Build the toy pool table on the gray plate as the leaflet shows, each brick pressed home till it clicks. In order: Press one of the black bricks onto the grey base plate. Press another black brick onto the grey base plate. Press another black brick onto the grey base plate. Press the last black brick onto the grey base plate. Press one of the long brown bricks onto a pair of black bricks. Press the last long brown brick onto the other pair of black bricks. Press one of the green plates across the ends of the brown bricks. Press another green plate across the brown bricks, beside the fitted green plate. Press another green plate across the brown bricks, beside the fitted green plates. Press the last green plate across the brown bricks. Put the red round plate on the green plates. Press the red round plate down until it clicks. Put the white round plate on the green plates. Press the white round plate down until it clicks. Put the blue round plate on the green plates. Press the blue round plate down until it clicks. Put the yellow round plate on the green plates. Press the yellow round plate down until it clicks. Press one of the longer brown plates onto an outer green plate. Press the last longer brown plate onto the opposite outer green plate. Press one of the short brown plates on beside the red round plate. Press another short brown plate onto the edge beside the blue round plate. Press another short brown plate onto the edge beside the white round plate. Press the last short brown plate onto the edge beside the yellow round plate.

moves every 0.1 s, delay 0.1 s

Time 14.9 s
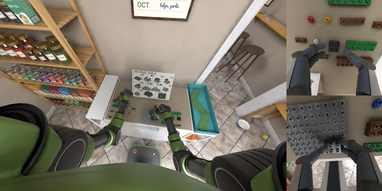C557 R525726328500600500599500489030t500477644i512523646m488523646e557656242 L451722362500600500401500517045t500532646i512470646m488470646e453652275

R500489498t500495500i500506500m500506500 L500513498t500495500i500504500m500504500
R500482498t500494501 L500510498t500488500i500511500m500511500
R500478498 L500507498t500493498i500505499m500505499
R500475499500499500500i500502501 L500504499t500498500i500502500m500502500
R500476499 Lt500500501i500504500m500504500
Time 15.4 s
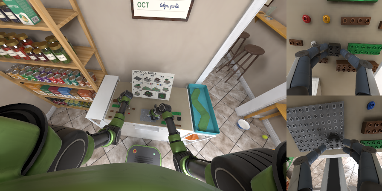C557 R525720328500600500599500489042t500470645i512529646m488529646e557656241 L451727362500600500401500517030t500524645i512476646m488476646e453652276

R500483499t500499500 Lt500501501i500504501m500504501
R500491499m500500501 Li500504500m500504500
Lt500490497i500505498m500505498
Lt500480492i500512495m500512495
Lt500475489i500516494m500516494
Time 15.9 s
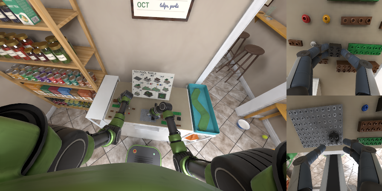C557 R525715328500600500599500490044t500469645i512530647m488530647e557656240 L451727362500600500401500517027t500523645i512479646m488479646e453652276

Lt500478491
R507498499t500499500i500501500m500501500 L503495498i500518494m500518494
R518496499500501500500 L507487497t500478491
R535494499 L519483494500499500500i500519493m500519493
R552495499500502500500 L534483489
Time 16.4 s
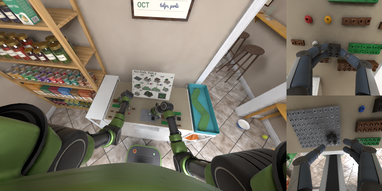C557 R529714328500600500599500489045t500469645i512531647m488530647e557656240 L452725361500600500401500517025t500521644i512478646m488478646e453652275

R566496499 L549486484500498500500
R575499499500502500500 L561489481500498500500
R580501499500502500500 L567493479500497500500
R582503499500502499500 L569496479500497500500
R580505499500502499500 L567498479500497499500
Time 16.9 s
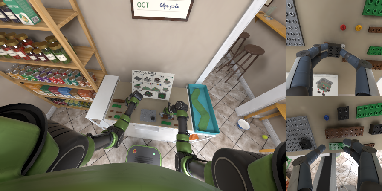C557 R557714328499600500599501486045t500468645i512531647m488530647e558656240 L474721355500600500401500514025t500521644i512478646m488478646e458652274

R575507500500502499500 L563500480
R566510499500502499500 L556502482500498499500
R554511499 L547503485
R539513499 L535505488499498500500
R523514499 L524507491
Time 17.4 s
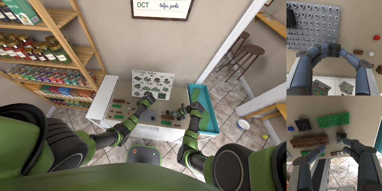C557 R585717328499600500599501484045t500468645i512531647m488530647e563655247 L498721348500600501401500511025t500521644i512478646m488478646e466650276

R511511499 L514508494
R503507499 L506508497
R500502499 L502506499t500479492
hold
L499501499
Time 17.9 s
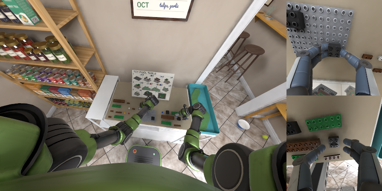C557 R590721328500600500599500484045t500468645i512531647m488530647e565654250 L504724346500600500400500510025t500521644i512478646m488479646e470649278

hold
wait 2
L497498500
L496498501
L496499501
L498502500
